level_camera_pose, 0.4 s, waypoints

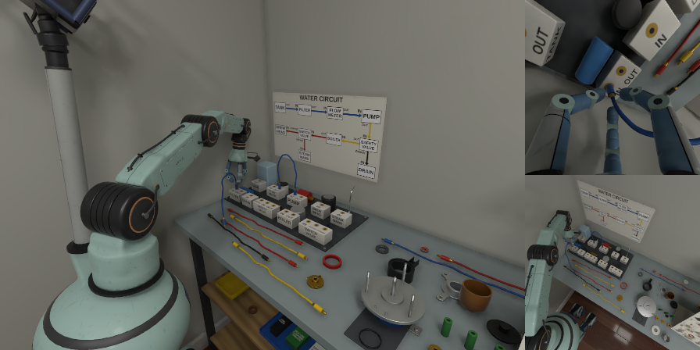R -148 498 1181, -14 98 -15, -66 -21 -72, 25, tips 0 -20 146, 17 10 147, -18 10 146. Base. Camera 590, -2 38 93, 100 5 0
R463624545486598485434479428025t500500500i500500500m500500500 B500500500

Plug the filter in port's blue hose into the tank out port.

R465614547486598485434479428024i500500499m501500500
